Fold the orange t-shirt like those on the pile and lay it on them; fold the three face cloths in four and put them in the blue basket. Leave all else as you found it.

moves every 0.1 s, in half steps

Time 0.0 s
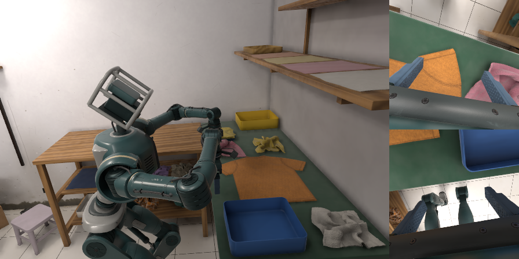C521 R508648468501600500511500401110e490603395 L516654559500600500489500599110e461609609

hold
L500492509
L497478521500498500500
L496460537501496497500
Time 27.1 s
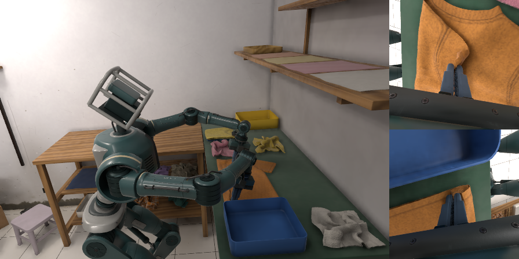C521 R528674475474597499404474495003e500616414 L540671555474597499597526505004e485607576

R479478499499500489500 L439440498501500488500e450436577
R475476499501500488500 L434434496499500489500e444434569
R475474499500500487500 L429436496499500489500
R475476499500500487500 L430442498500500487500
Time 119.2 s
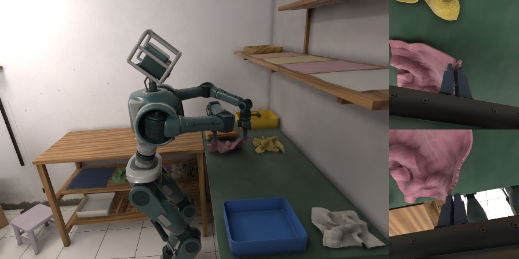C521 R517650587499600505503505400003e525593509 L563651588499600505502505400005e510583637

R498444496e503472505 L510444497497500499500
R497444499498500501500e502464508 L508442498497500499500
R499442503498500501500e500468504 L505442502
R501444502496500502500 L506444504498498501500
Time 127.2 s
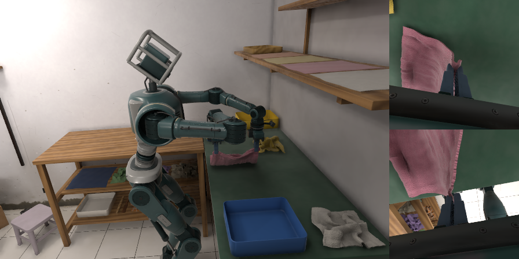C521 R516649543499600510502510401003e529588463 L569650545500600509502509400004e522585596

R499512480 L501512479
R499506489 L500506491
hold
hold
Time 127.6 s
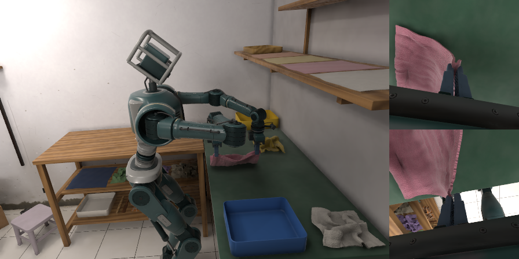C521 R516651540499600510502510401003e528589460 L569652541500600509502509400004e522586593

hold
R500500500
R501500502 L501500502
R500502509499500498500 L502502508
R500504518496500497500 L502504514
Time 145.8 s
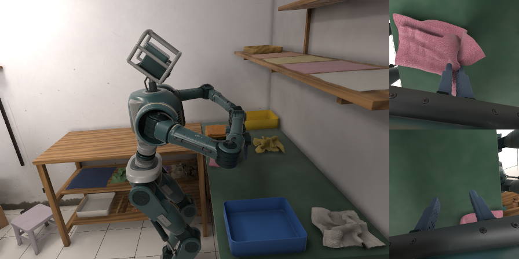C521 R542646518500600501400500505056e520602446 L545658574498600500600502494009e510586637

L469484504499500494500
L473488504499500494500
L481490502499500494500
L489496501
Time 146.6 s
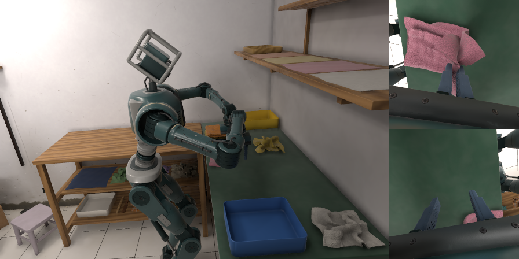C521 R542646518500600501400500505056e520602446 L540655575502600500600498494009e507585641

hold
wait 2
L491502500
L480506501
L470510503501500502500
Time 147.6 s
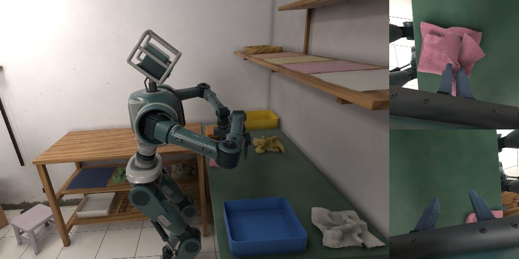C521 R542646518500600501400500505056e520602446 L529659576501600501600499493009e505586644

L466520503e493510508
L466522503e492510511
L469524504
L475518503
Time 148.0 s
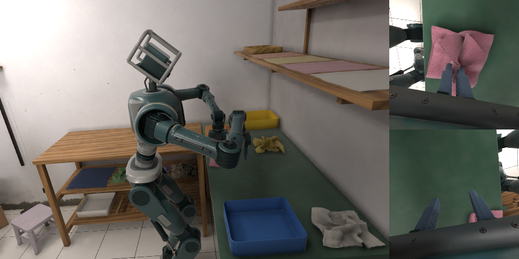C521 R542646518500600501400500505056e520602446 L522664577500600501600500492009e504588645

L479512501
L489508501
hold
L500500500
hold
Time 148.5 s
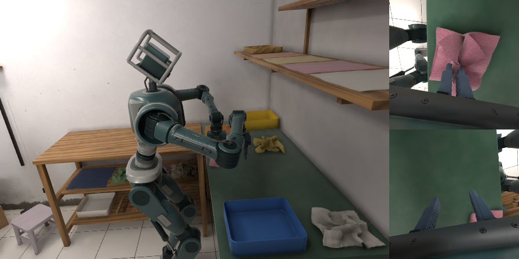C521 R542646518500600501400500505056e520602446 L520665577500600501600500492009e503589646

hold
hold
L492514502499502498500
L484528503497504495500
L481534502497502488500
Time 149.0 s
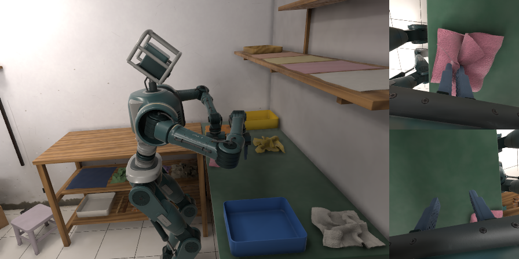C521 R542646518500600501400500505056e520602446 L518667577501600500600499491009e502591647

L485534501499500483500
L489530501499500479500
L494524501497500479510
L494516501498500486507
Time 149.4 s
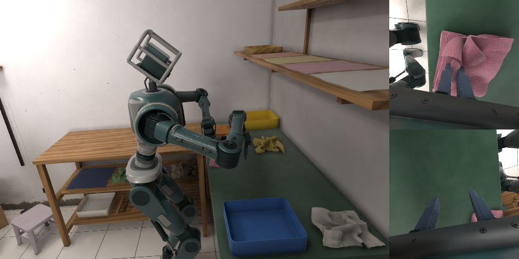C521 R542646518500600501400500505056e520602446 L515675577516599498598484490017e500596648

L496506500498500492507
L491502500
L489500501500500500510
L486500502502500504500
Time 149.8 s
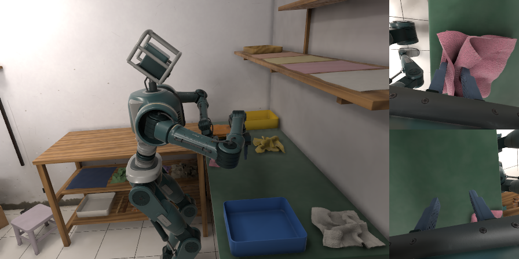C521 R542646518500600501400500505056e520602446 L514676577519598498598480491030e499597649

L481500502501500506500
L479500503500500509500
L479500503501500511500
L479500501501500511500
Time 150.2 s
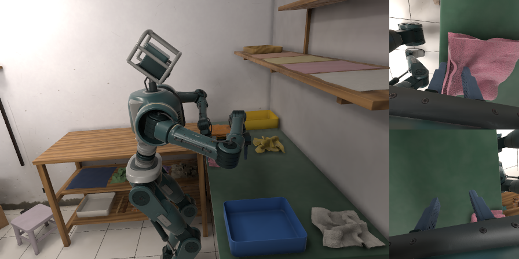C521 R542646518500600501400500505056e520602446 L509676578513599498599486491030e498597650

L476500500501500511500
L475498503503500510500
L475494503503500510500
L477488502502500513500
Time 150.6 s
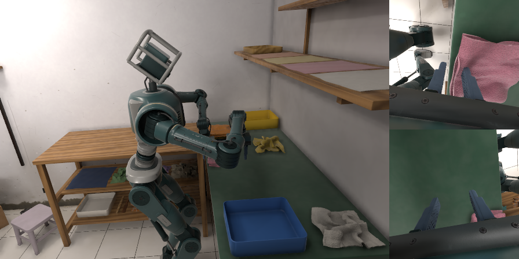C521 R542646518500600501400500505056e520602446 L504675578506600499599494491030e498597650

L479480503502500513500e502482504
L486468502e502476504
L492458502499500503503
L504450500
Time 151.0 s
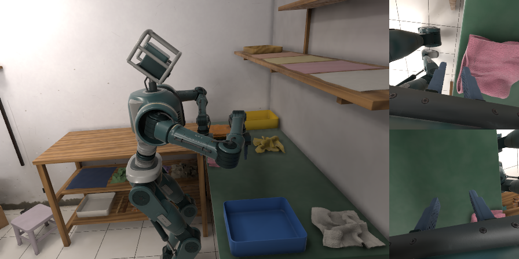C521 R542646518500600501400500505056e520602446 L501668579500600499600500490033e498592651

L520446499500500500504
L531444496
L542444495
L555454494
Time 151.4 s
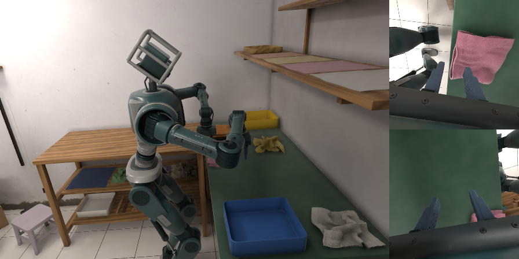C521 R542646518500600501400500505056e520602446 L507656578500600499600500491037e498585651

L564464494
L559476494
L548486495
L528494498
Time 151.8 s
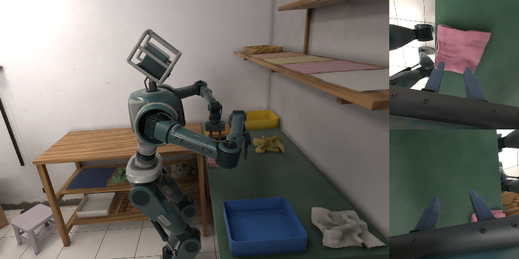C521 R542646518500600501400500505056e520602446 L519650577500600499600500491037e501582648

hold
L500500500
hold
R501500502 L501500502
R499502512 L505496515e492490506
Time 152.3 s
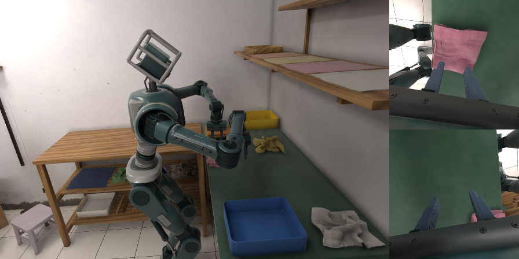C521 R542646518500600501400500505056e521602446 L520650577500600499600500490037e501582648

R496506524499500503500 L511490532
R494510538 L517486550
R493512550500500504500 L522484560
R493510554500502504500 L525480566503500501500
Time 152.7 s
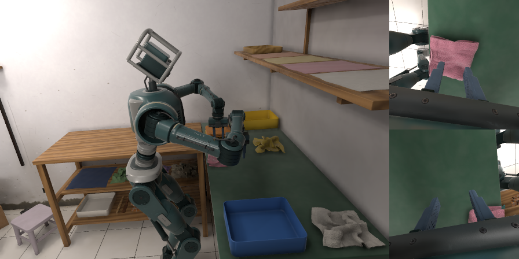C521 R541648526498600500400498505056e523603453 L524647587500600499600500491037e494580655

R494510552500502504497 L523480567503498501503
R494512552 L523480567
R492512553501502502500 L523482567
R492510553502502504500 L525482566
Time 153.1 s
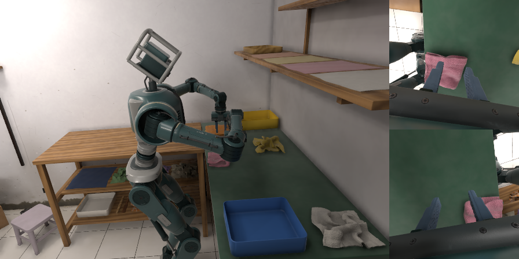C521 R539650537495600500400495506053e526605464 L529643601499600500600501492040e485579661

R494510552 L525480566
R494512552500500504500 L523480567
R494512552500502504500 L525482566502498499500
R495512554502502504500 L535486559
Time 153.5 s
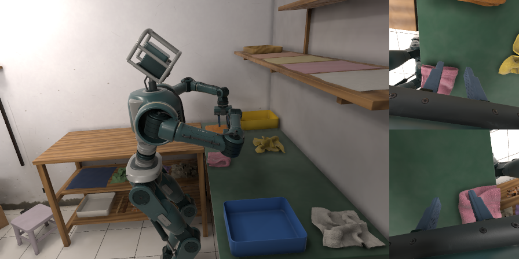C521 R538652547492600500401492507053e527606475 L533639614499600500600501492040e478579665

R494512552 L546492551502498499500
R493514550500500504500 L554496548500496500500e515490490
R495520549500502504500 L555496547500496500500
R496522546 L555494547502496499500
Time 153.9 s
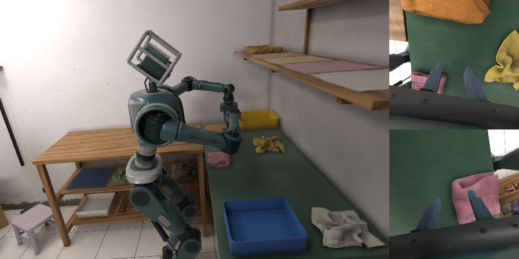C521 R536656560489599500401489508053e527608486 L545637627499600500600501494040e481577664

R494524547501502502497 L555496545502496499500
R494528547502502504500 L555496547500494500500
R495530545500500504500 L555496547
R495532540500500504500 L555496547501496497500
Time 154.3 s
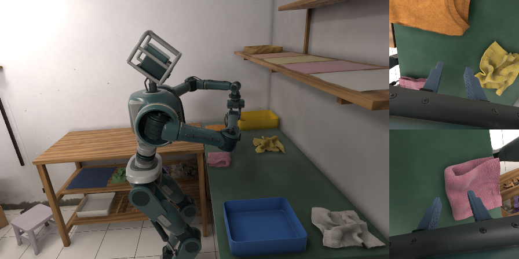C521 R535662570486599501401486509050e525610496 L557636637499600500600501498040e487578660

R496532533 L552498544501496497500
R498532519 L542498537500496500500
R500530509 L533498527
R499518503 L518498514
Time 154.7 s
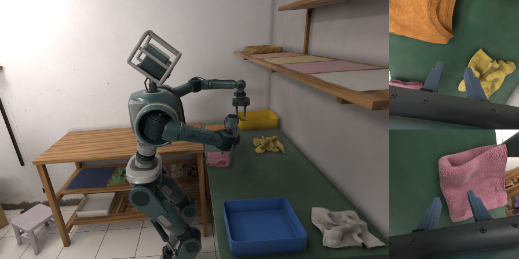C521 R534669575485599501402485509050e523613501 L566636645499600500600501500040e493578656

hold
hold
hold
hold
R500504500
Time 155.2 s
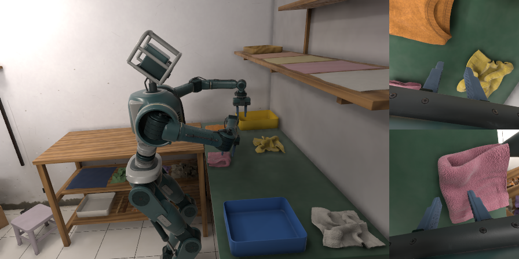C521 R534670575485599501402485509050e523613501 L567636646499600500600501500040e493578655

R499508498
R497512499
R497512499
R497512499
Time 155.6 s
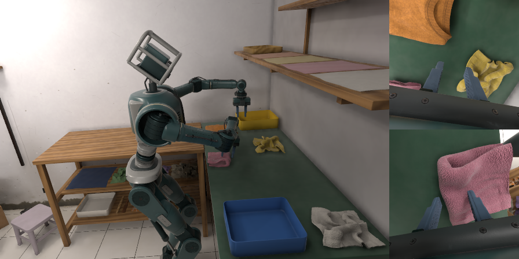C521 R534672575485599501402485509050e522614501 L567636646500600500600500500040e493578655

R499512498
R499512498500502500500
R499510498
R499510498
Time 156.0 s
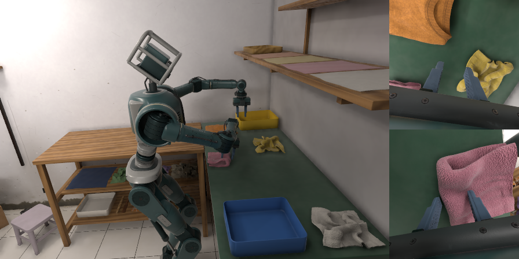C521 R534674574485599501402485510050e522615501 L567636646500600500600500500040e493578655

R497512499
R497512499
R499510498
R500506500
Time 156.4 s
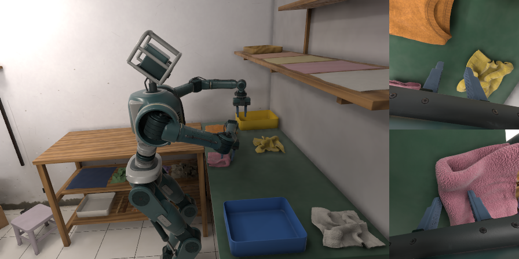C521 R533677574485599501402485510050e522616501 L567636646500600500600500500040e493578655

R500504500
hold
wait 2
R500502500
R500504500
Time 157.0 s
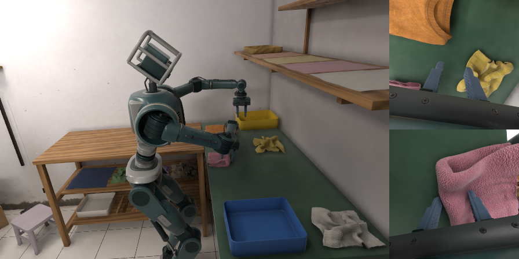C521 R533677574485599501402485510050e522616501 L567636646500600500600500500040e493578655

R498506501
hold
R500504500
R499504498
R497506499 L501500502
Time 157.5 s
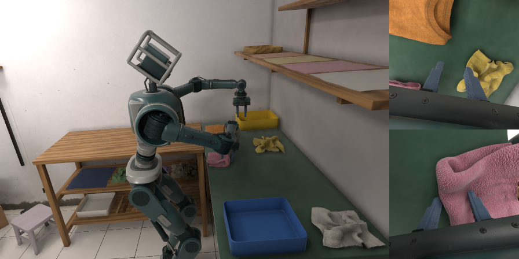C521 R533678574485599501402485510050e521616501 L567636646500600500600500500040e493578655

hold
R500504500500500500500
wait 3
R498506501
hold
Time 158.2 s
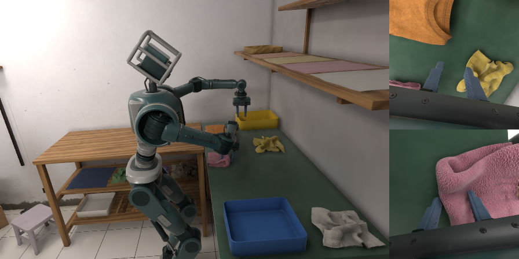C521 R533678574485599502402485510050e521617501 L567636646500600500600500500040e493578655

hold
R497506499500500500496
hold
R496506500500500500493
R496506500
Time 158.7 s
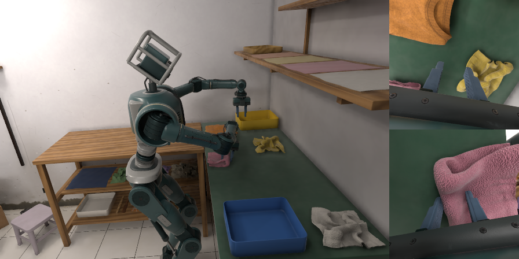C521 R532678574484599502402484510041e521617501 L567635646500600500600500500040e493578655

R497506499501500497492
R496506500
R499506498499500498496
R497506499
